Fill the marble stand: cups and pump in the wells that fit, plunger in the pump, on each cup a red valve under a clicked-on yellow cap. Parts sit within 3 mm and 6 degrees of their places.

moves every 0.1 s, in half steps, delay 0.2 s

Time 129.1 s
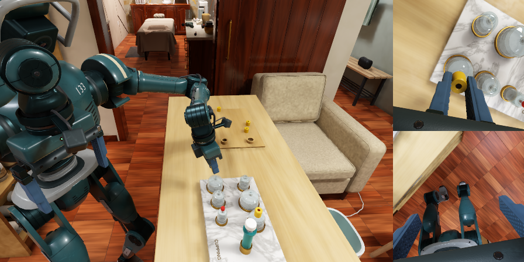C535 R445580322500600500452500412110e392542271 L516633385526597504529496404020e500592457

L510496418503530493500
L509502420503524493500
L506508427502514494500
L503514441
L503518465
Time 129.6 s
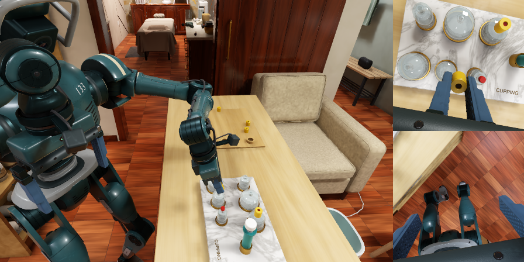C535 R445580322500600500452501412110e392542271 L518631360534594500501500400020e503590432

L503518482
hold
hold
hold
hold
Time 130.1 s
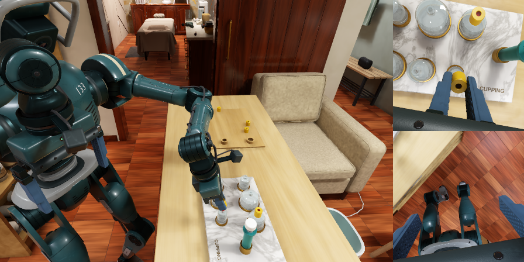C535 R445580322500600500452501412110e392542271 L519635353535594500500500400020e502591427

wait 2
L497508501
L497514501
L500516500
L502514501
L502510501
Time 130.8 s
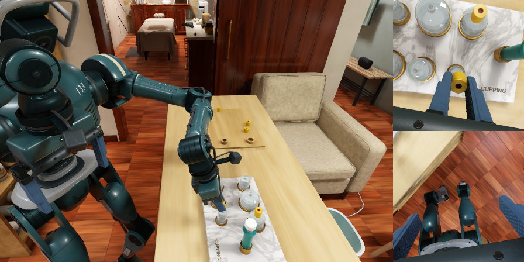C535 R445580322500600500452501412110e392542271 L519637353535594500501500400020e502592428

L500506500
L496504500
L494502500
L497506501
L500508500
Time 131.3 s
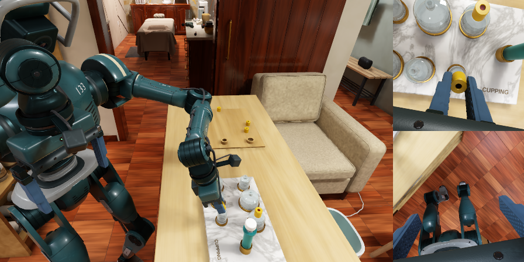C535 R445580322500600500452501412110e392542271 L518639353535594500501500400020e502593428

L504506500
L507504498501500503500
L504504500499500513500
L502506501500500523500
L504506501500500528500
